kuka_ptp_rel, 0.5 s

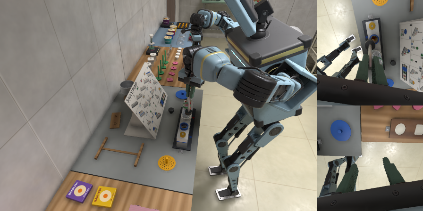R joints 106 98 -68 141 -75 102 49, 256 -399 283, 0 -1 -100, -8 -100 1, 54. L joints 137 36 -104 112 113 -85 -58, 412 137 319, 0 0 -100, 75 -66 0, 9. Torso joints 469. Base. Camera 630 904 916, -7 -76 -64, -99 11 -3

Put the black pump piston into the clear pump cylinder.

R: PTP_REL {A1 0.57, A2 -0.02, A3 0.66, A4 0.10, A5 0.62, A6 0.49, A7 0.25}
L: PTP_REL {A1 0.32, A2 -13.39, A3 2.42, A4 -4.51, A5 2.46, A6 2.46, A7 8.38}
L: GRIP(0.0)
SET_torso({t1 -2.5})
